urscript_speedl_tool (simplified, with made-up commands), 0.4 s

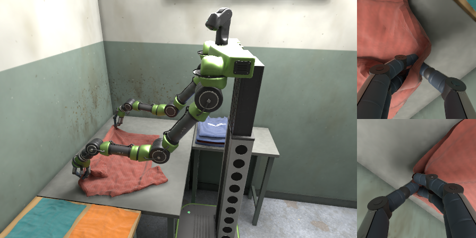R -490 849 1542, -39 91 -10, 69 22 -68, 0, tips 0 -4 144, 12 4 146, -12 7 146. L -531 859 953, -19 97 15, -95 -14 -29, 0, tips 0 6 145, 12 -6 147, -12 -6 147. Base. Camera 1760, 1 46 89, 100 -2 0

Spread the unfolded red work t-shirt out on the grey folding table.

right: speedl(in_tool([-0.016, -0.042, 0.075, 0.06, -0.03, -0.02]), a=5)
right: rq_move(255)
right: set_thumb([0.000, 0.000, 0.000])
right: set_index([0.000, 0.000, 0.000])
right: set_middle([0.000, 0.000, 0.000])
left: speedl(in_tool([-0.010, 0.045, 0.073, 0.00, 0.04, 0.03]), a=5)
left: rq_move(255)
left: set_thumb([0.000, 0.000, 0.000])
left: set_index([0.000, 0.000, 0.000])
left: set_middle([0.000, 0.000, 0.000])
set_base([0.000, 0.000, 0.000])
